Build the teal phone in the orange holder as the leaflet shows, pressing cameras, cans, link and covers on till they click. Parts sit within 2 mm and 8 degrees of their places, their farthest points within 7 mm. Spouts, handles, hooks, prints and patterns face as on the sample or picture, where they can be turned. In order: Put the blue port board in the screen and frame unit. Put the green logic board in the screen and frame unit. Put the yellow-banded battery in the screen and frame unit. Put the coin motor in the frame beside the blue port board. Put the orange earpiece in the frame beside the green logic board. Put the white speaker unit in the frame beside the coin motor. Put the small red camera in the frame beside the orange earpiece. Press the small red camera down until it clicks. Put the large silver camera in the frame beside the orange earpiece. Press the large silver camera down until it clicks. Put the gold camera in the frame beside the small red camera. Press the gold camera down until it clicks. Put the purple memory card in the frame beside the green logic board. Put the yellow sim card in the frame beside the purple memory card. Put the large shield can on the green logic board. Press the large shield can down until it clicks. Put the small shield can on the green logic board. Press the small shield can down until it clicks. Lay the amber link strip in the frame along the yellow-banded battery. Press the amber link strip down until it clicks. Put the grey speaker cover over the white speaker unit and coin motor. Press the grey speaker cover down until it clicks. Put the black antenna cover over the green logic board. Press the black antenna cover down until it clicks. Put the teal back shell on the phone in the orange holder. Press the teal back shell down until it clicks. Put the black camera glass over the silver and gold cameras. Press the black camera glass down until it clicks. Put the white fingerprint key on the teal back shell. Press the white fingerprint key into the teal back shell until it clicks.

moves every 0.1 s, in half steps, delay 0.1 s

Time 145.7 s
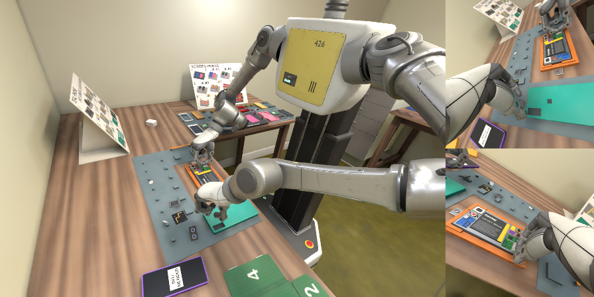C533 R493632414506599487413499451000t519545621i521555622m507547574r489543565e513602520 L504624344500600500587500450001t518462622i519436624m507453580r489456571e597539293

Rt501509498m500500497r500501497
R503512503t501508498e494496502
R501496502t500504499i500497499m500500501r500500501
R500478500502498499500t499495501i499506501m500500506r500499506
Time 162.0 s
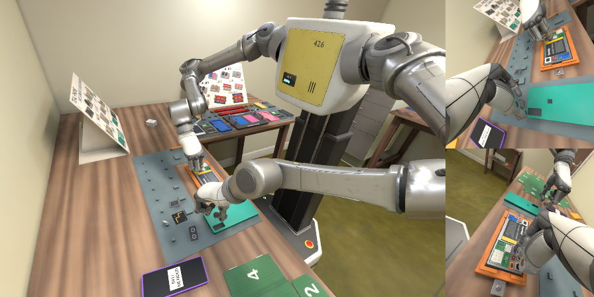C533 R489630403513599505538500408000t522547587i519549634m507547580r489544572e470563509 L504624344500600500587500450001t518462622i519436624m507453580r489456571e597539293

Ri499502501
R501502504i499503501
R502502506
Ri499504501
hold
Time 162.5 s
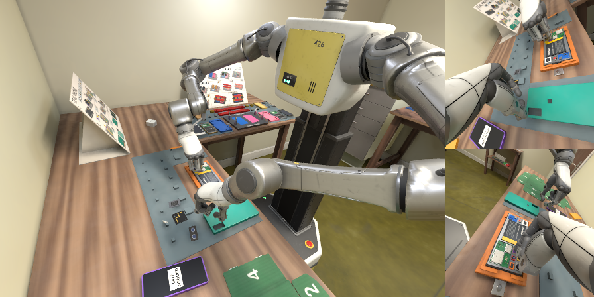C533 R489629403513599505538500408000t522548587i519551634m507547580r489544572e470563509 L504624344500600500587500450001t518462622i519436624m507453580r489456571e597539293

hold
R502502506i499504501
R502502508
Ri499505502
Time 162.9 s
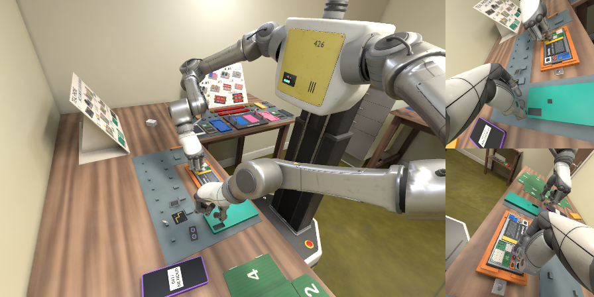C533 R489630404513599505538500408000t522547587i519551634m507547580r489544572e470563510 L504624344500600500587500450001t518462622i519436624m507453580r489456571e597539293

R502502506
R502504506
Ri499503501
Ri499503501
hold
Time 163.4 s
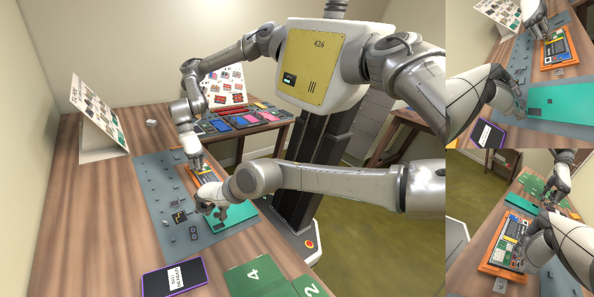C533 R489629404513599505538499408000t522548587i518553635m507547580r489544572e470563510 L504624344500600500587500450001t518462622i519436624m507453580r489456571e597539293

Ri499502501
R502504506
Ri500501500
R502504508
R500504508
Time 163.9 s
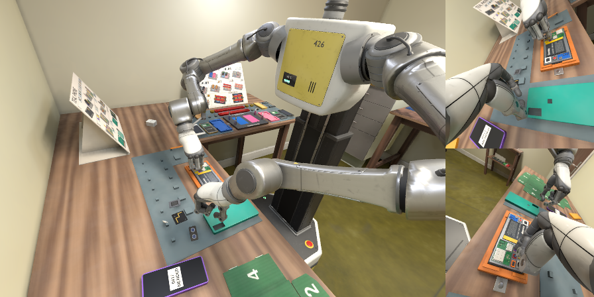C533 R489629405513599505538499408000t522548587i518554635m507547580r489544572e470563511 L504624344500600500587500450001t518462622i519436624m507453580r489456571e597539293

hold
Ri500499500
hold
hold
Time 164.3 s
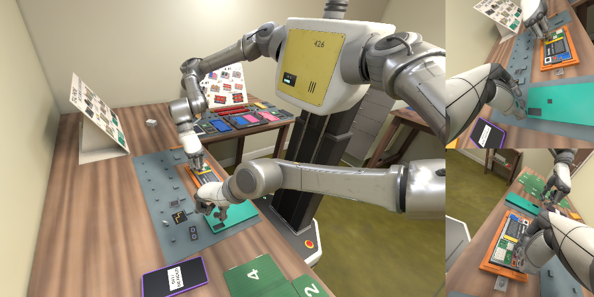C533 R489629405513599505538499408000t522548587i518554635m507547580r489544572e470563511 L504624344500600500587500450001t518462622i519436624m507453580r489456571e597539293

R501502504i500498499
Ri500497499
R501500504
R501498504i500497499
Ri500499499
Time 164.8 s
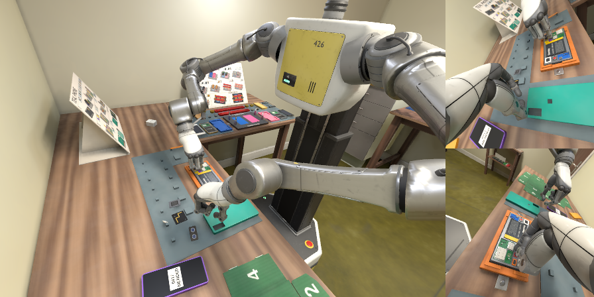C533 R489629406513599505538500408000t522548587i519552635m507547580r489544572e470562511 L504624344500600500587500450001t518462622i519436624m507453580r489456571e597539293

R501494502i500501500
R501490502
R502486499i500499500
R502482499
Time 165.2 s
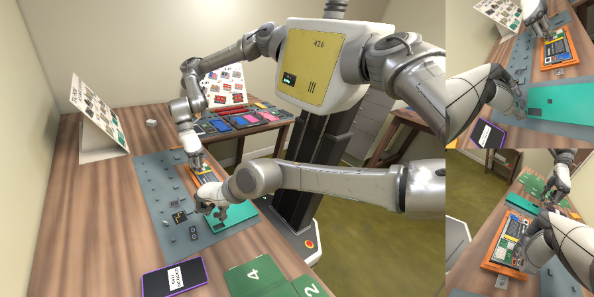C533 R489629406513599505538500408000t522548587i519551634m507547580r489544572e470562512 L504624344500600500587500450001t518462622i519436624m507453580r489456571e597539293

R502480499i500499500
R502484499i500501501
hold
hold
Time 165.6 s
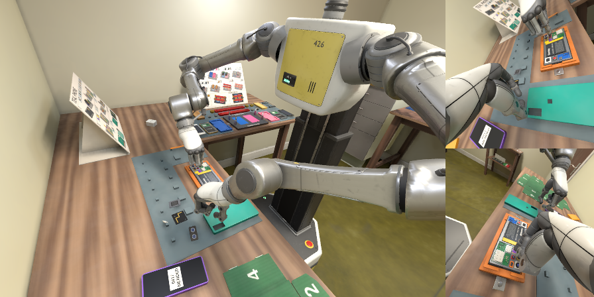C533 R489625405513599505538500408000t522548587i519551634m507547580r489544572e469560512 L504624344500600500587500450001t518462622i519436624m507453580r489456571e597539293

hold
Rt500501502i499505501
Rt498499519i498513504
Rt493481541i497535505
Rt489457544i496554500
Rt489446527i499544498
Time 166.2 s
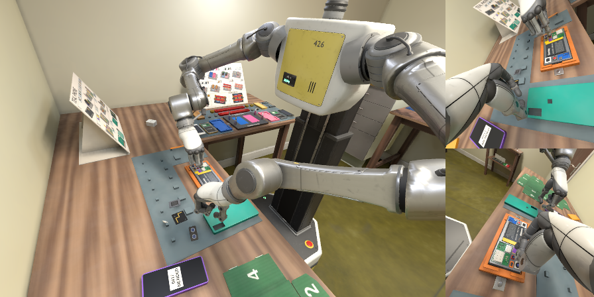C533 R489625405513599505538500408000t520546607i517563637m507547580r489544572e469560512 L504624344500600500587500450001t518462622i519436624m507453580r489456571e597539293

Rt493460507
Rt497482499i501513497
Rt499493498i500511497
hold
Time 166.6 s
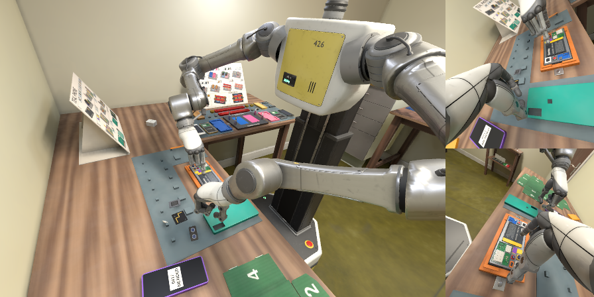C533 R489625405513599505538500408066t509493634i516603637m507547580r489544572e469560512 L504624344500600500587500450001t518462622i519436624m507453580r489456571e597539293

R499498511t501504500i500501499
R493498527t501508501i500495500
R484498548t502511501i500492500
R480498568498500501500t502511500i500495499
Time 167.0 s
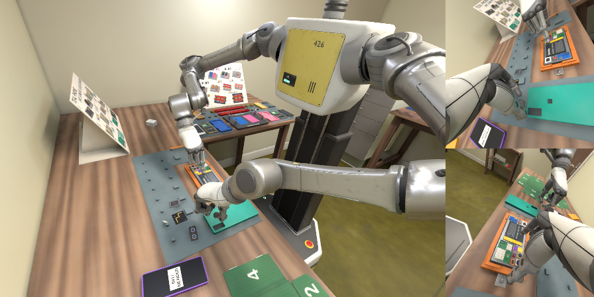C533 R488625408513599505538500408064t510495634i516603637m507547580r489544572e470560514 L504624344500600500587500450001t518462622i519436624m507453580r489456571e597539293

R473498582497498503500t502510498i500497498
R472500591t502510495i500496499
R470498592t502509492i500493496
R470500594498500501500t503510490i500490493e519450567
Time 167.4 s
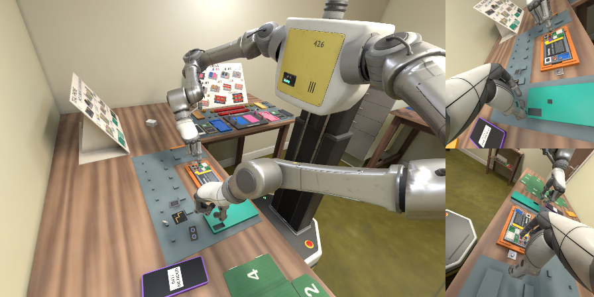C533 R483625423511599503539499408047t512509632i516597636m507547580r489544572e472553528 L504624344500600500587500450001t518462622i519436624m507453580r489456571e597539293

R470500592499498502500t502510493i500490490
R470500594499498502500t502510496i500491491
R472498585t501508499i500491495
R478500569i501490498
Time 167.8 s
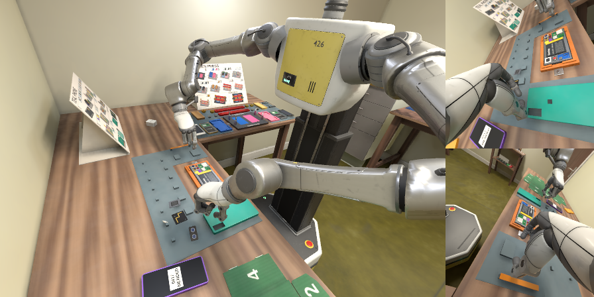C533 R476625443510600502540498408028t515522623i516584625m507547580r489544572e477542542 L504624344500600500587500450001t518462622i519436624m507453580r489456571e597539293

R486506546500500500500t500502500i501489500
R492512525t500501500i501489500
R497512511501498502500t500503500i501490500
R501506504t501505500i501495500
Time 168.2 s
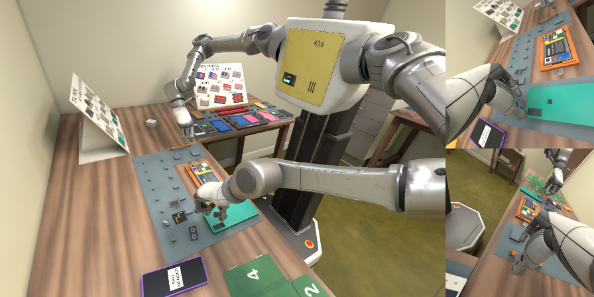C533 R472626453509600501540497408018t516526622i518573624m507547580r489544572e481538548 L504624344500600500587500450001t518462622i519436624m507453580r489456571e597539293

Rt501508500i500496500
Rt501505500i500498500
Rt501505500
Rt500501499i500498499
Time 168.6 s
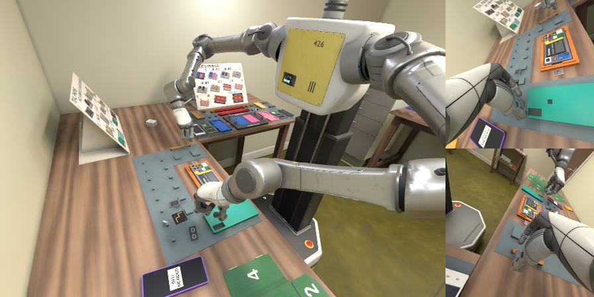C533 R472628454509600501540498409007t517533622i518565624m507547580r489544572e481539548 L504624344500600500587500450001t518462622i519436624m507453580r489456571e597539293

Rt500504499i501495498m500500499r500500499
R502498499t500503500i500499500m499500500r500500499
Rt500503499i500498499m500500499
Rt500500501i500502501m500500501r500500501
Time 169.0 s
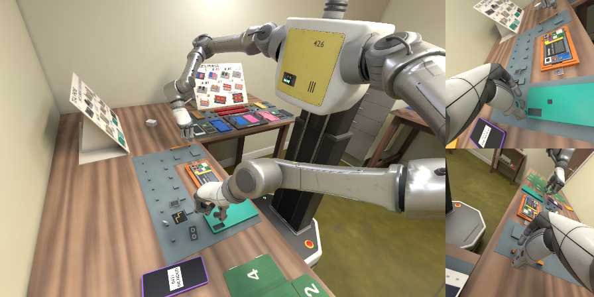C533 R472627454509600501540498409002t517536622i519562623m507547579r489544571e481539548 L504624344500600500587500450001t518462622i519436624m507453580r489456571e597539293

R502498499t500500501r500500501
Rt500500501
R502500499
R504510501
R504522501
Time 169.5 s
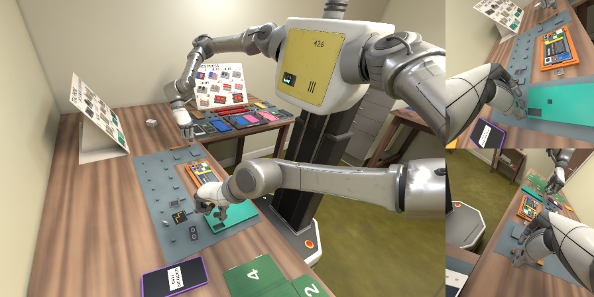C533 R472628454509600501540498409002t517537623i519564624m507547580r489544572e481539548 L504624344500600500587500450001t518462622i519436624m507453580r489456571e597539293

R504526501
R504522499
R504516499
R504510501
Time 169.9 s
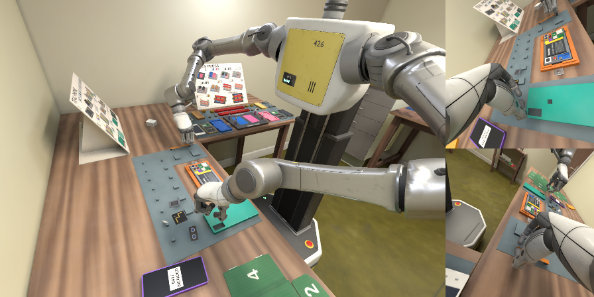C533 R473633454509600501540498409002t517537623i519564624m507547580r489544572e481542547 L504624344500600500587500450001t518462622i519436624m507453580r489456571e597539293

hold
R502500501
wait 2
Rt501502500i500498500
Rt501505500i500495500
Rt501505500
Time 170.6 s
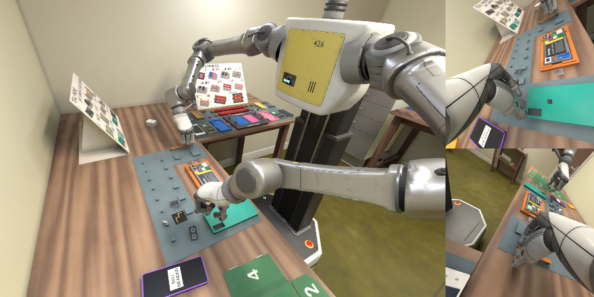C533 R473634454509600501540498409001t518538623i519563624m507547580r489544572e481543547 L504624344500600500587500450001t518462622i519436624m507453580r489456571e597539293

Rt501505500i500495500
Rt500502499i500498499r500500499
Rt500503498i500497498m500500497r500500497
hold
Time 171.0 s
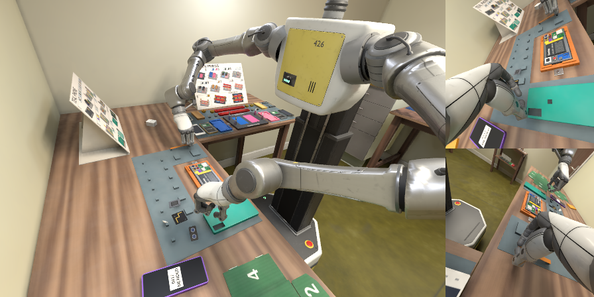C533 R473634454509600501540498409000t518541623i519561625m507547580r489544572e481543547 L504624344500600500587500450001t518462622i519436624m507453580r489456571e597539293

Rt501505499i501496499m500500496r500500497
Ri501496499m500500497r500500497
hold
hold
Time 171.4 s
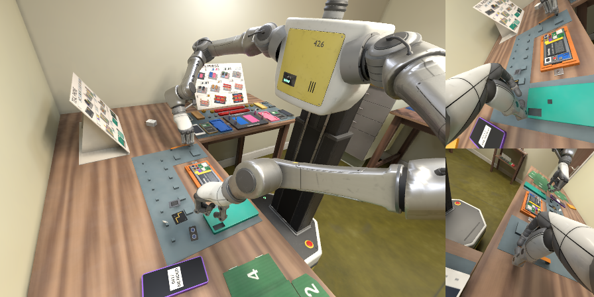C533 R473634454509600501540498409000t518541623i519561624m507547576r489544567e481543547 L504624344500600500587500450001t518462622i519436624m507453580r489456571e597539293

R502486499m500500498r500501499
R502472499500504500500
R501464498500518500500
R506464492500532500500
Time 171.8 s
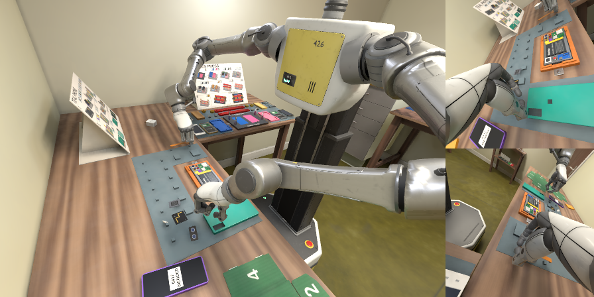C533 R473630454509600501538498408000t518541623i519561625m507547574r489544566e481541548 L504624344500600500587500450001t518462622i519436624m507453580r489456571e597539293

R519470472500538500500
R535478447500540500500
R545488429498540501500
R547496422498540501500
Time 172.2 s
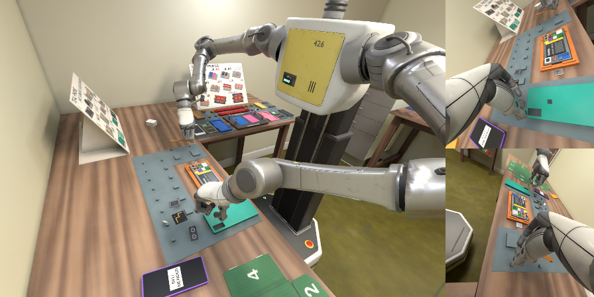C533 R476625448509600500515499401000t518541623i519561625m507547573r489545566e483541551 L504624345500600500587500450001t518462622i519436624m507453580r489456571e597539293

R546498421498540501500
R546498421499542502500
R547500422499542502500
R547500422499542502500
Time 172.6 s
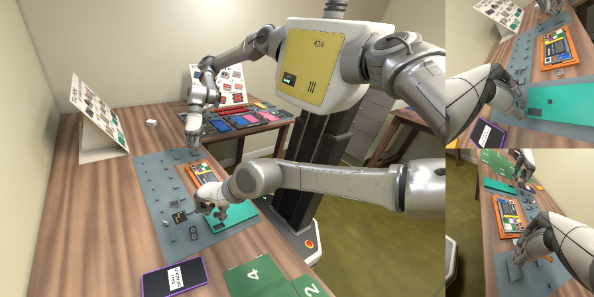C533 R485625432509600497487498401000t518541623i519561625m507547573r489545566e489563545 L504624344500600500587500450001t518462622i519436624m507453580r489456571e597539293

R546500421499542502500
R546500421501540502500
R549500422500540500500
R549498422500540500500
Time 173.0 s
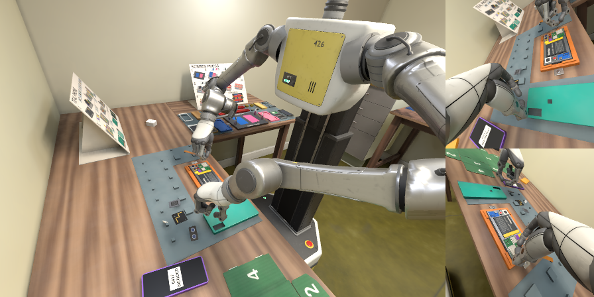C533 R495625414507600494455498411000t518541623i519561625m507547573r489545566e498588529 L504624344500600500587500450001t518462622i519436624m507453580r489456571e597539293

R547500422501540502500e550576380
R547500422501540502500e553564377
R546502427501542502500e558552380
R542502434501542502500
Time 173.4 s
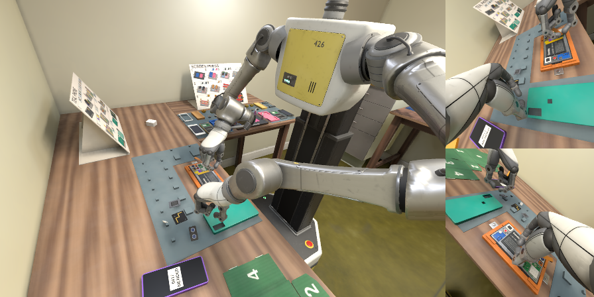C533 R504625398505600492431498428000t518541623i519561625m507547573r489545566e509604506 L504624344500600500587500450001t518462622i519436624m507453580r489456571e597539293

R532508452501540502500
R520514469500538500500
R511516487500534500500
R504512499500528500500
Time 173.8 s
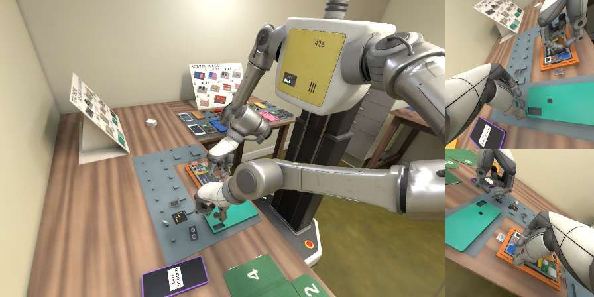C533 R509627389503600491415498448000t518541623i519561625m507547573r489545566e521611488 L504624344500600500587500450001t518462622i519436624m507453580r489456571e597539293

R501508502501516502500
R501502502501506502500
hold
hold
